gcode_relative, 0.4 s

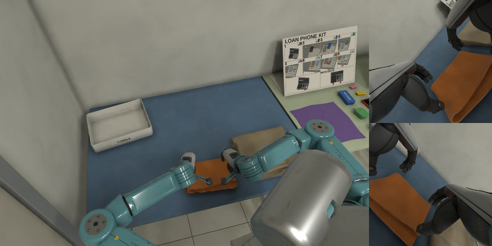R 482 -20 886, 11 -1 -99, 99 -9 11, 65, tips 15 7 124, 21 87 125, 4 87 125. L 521 124 887, 10 -5 -99, -93 36 -11, 65, tips 15 -7 124, 21 -87 125, 4 -87 125. Base. Camera 4 278 1781, 64 -18 -75, -33 -94 -6

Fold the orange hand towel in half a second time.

T1 G91 G1 X-0.8 Y0.1 Z12.8 A-0.1 B1.1 C0.0 S65.1
T2 G91 G1 X-1.1 Y0.2 Z12.9 A0.4 B1.0 C0.0 S65.3
